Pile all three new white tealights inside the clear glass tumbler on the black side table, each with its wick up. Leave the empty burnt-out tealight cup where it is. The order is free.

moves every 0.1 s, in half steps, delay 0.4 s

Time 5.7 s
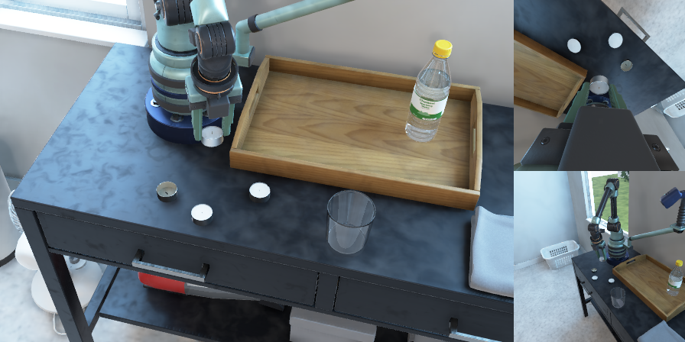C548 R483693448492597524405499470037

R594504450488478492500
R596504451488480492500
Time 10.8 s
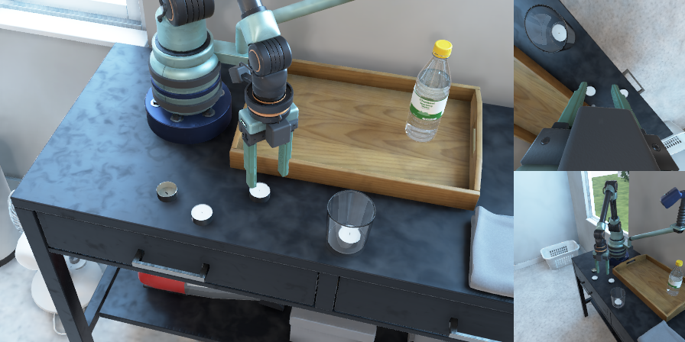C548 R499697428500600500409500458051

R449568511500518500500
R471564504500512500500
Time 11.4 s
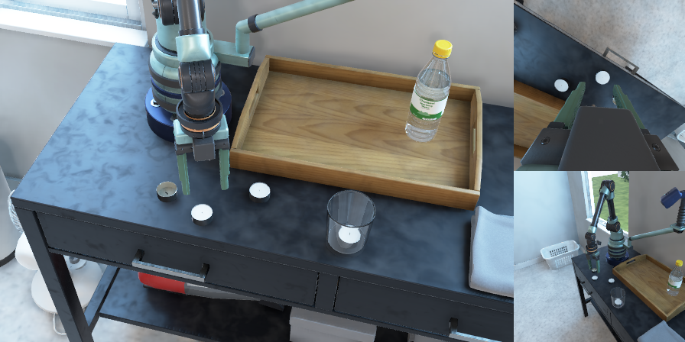C548 R477711432500600500402500482054

hold
hold
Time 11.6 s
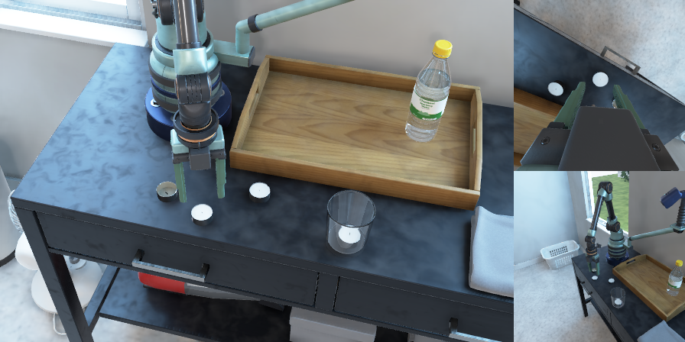C548 R476715432500600500401500483054

R498514499
R498528499
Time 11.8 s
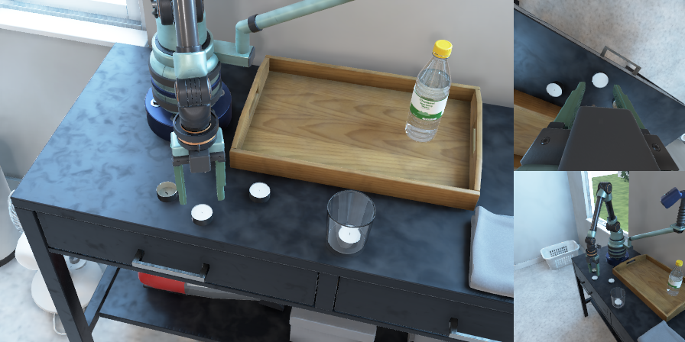C548 R476716432500600500401500483054

R497536501500502500500
R498538499
R498530499
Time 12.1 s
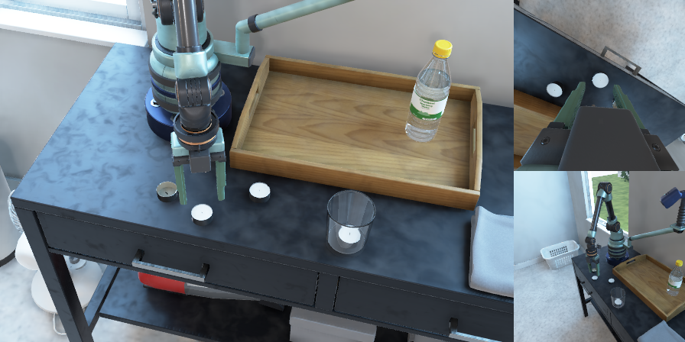C548 R476716432500600500401500483054

R498518499
R500508500
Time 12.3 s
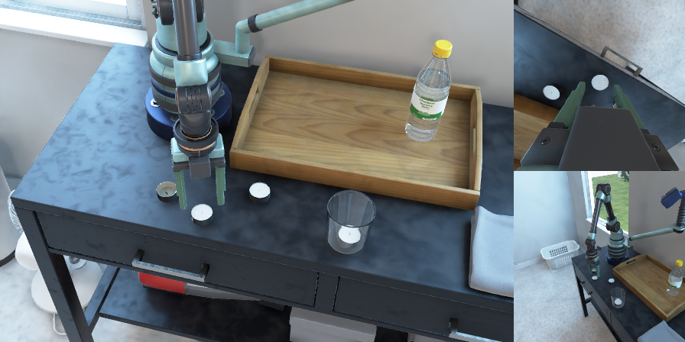C548 R476720432500600500401500483054

R500502500
hold
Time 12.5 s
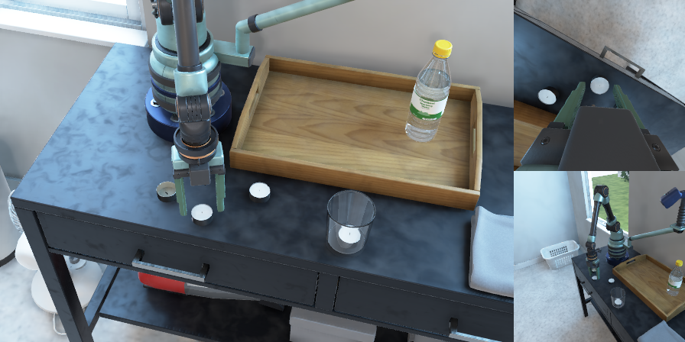C548 R476725432500600500401500484054

R500500500500500500479
hold
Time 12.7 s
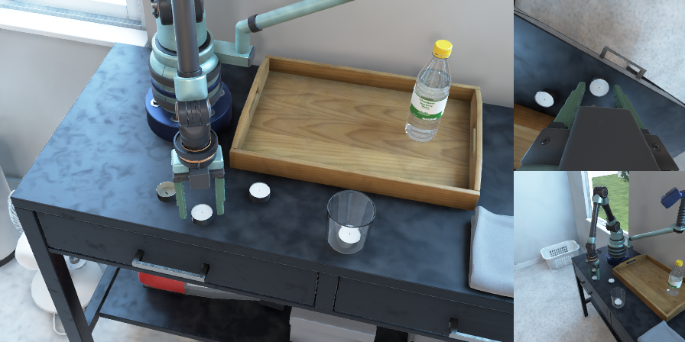C548 R476726432500600500401500484054

hold
hold
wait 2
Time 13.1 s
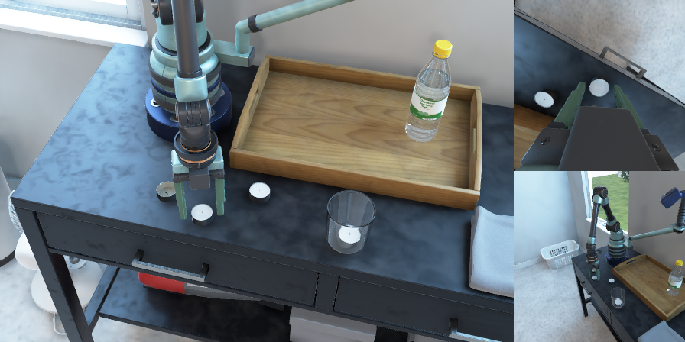C548 R476726432500600500401500484054

R500496500500500500494
R500480500
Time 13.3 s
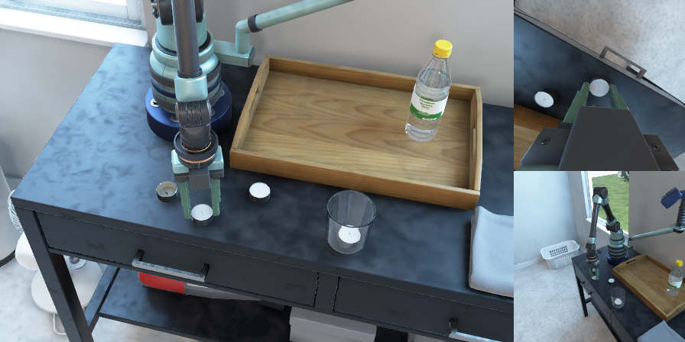C548 R476726432500600500401500484037

R501460498
R507436497500498500500
R516418498500494500500
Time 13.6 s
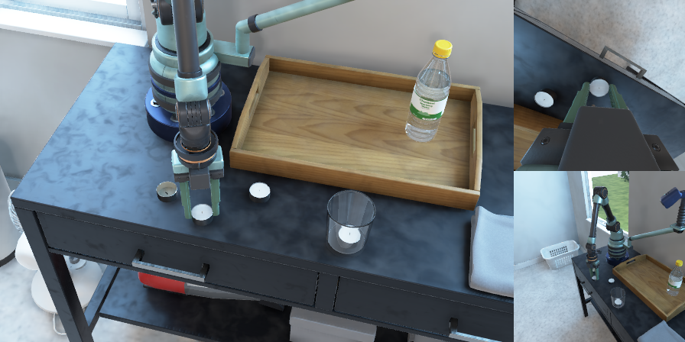C548 R476726432500600500401500484037

R532412495500488500500
R550416490502482501500
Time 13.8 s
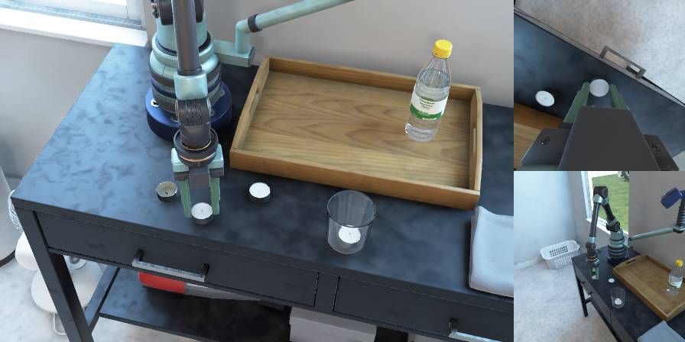C548 R476724432500600500401500484037

R569434487502476501500
R584452482500470500500
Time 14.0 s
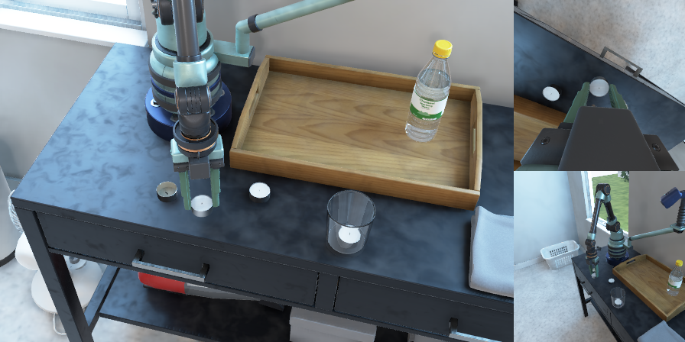C548 R476717432500600500401500483037

R593474481500470500500
R598490480500470500500
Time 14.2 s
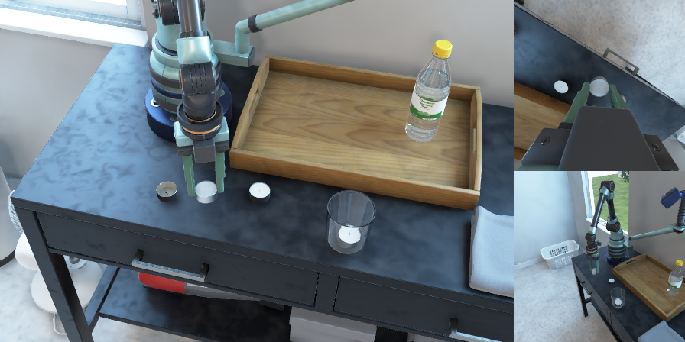C548 R481705431500600499403500478037

R600500481500472500500
R603504480500474500500
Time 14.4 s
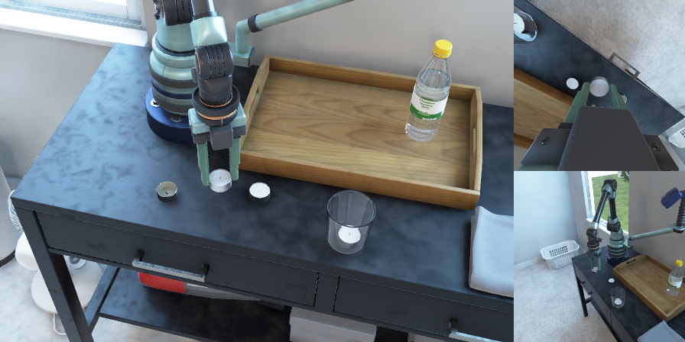C548 R487700430500600500404500471037

R602506477498476499500
R599506478498478499500
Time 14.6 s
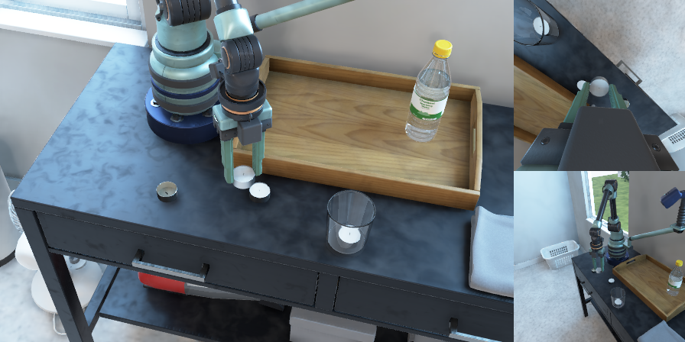C548 R497696428500600500408500460037

R596508480498482499500
R589510483498484499500
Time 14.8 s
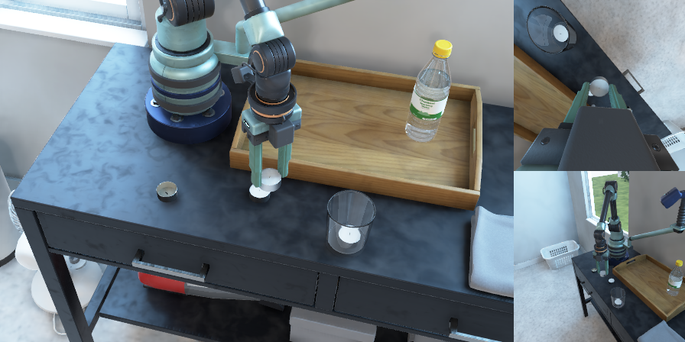C548 R508696426500600500413500450037

R564514488500488500500
R537516491
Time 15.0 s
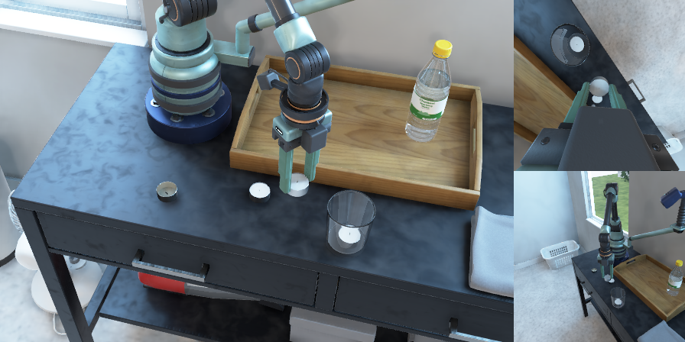C548 R521697423500600500419500441037

R518512495498498499500
R506504499
